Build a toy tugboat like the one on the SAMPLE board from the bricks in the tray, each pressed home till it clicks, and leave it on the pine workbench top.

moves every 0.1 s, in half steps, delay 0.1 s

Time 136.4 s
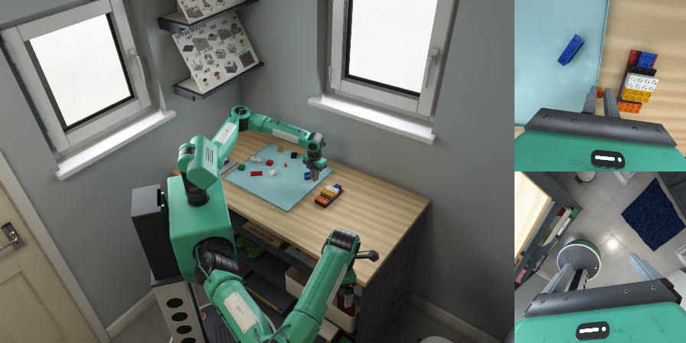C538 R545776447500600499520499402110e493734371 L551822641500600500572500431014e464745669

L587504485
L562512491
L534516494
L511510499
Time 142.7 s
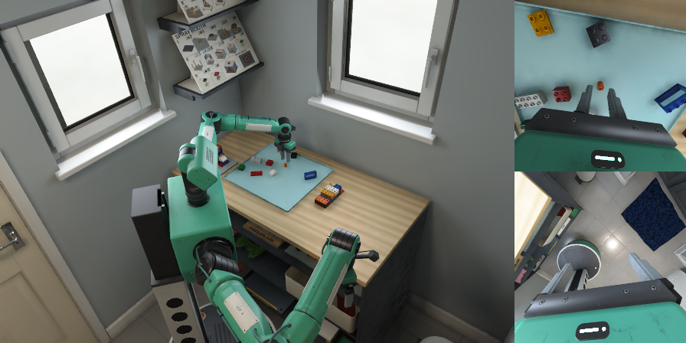C538 R545776447500600499520499402110e493734371 L513833693500600500572500431029e423754679

L501544498
L501524498
L498508499
hold
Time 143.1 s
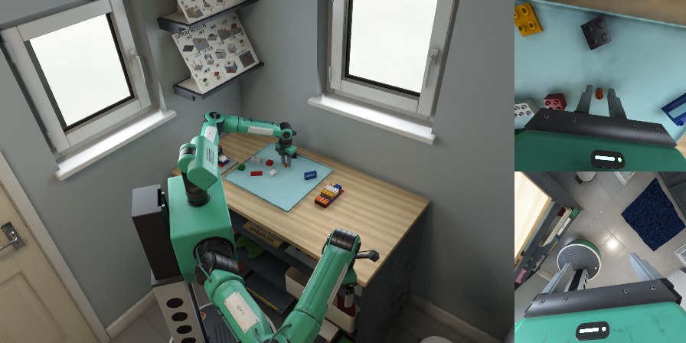C538 R545776447500600499520499402110e493734371 L513838693499600500572500431029e425755679

hold
L499498497500500500471
hold
hold
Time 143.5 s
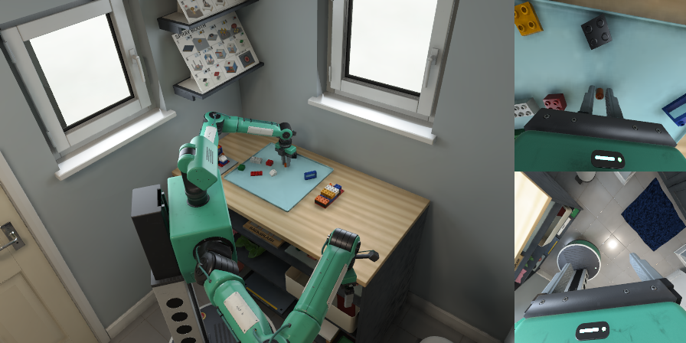C538 R545776447500600499520499402110e493734371 L513838693499600500572500431014e425755679

L498498499
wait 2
L499476497
L503452492
L518432477
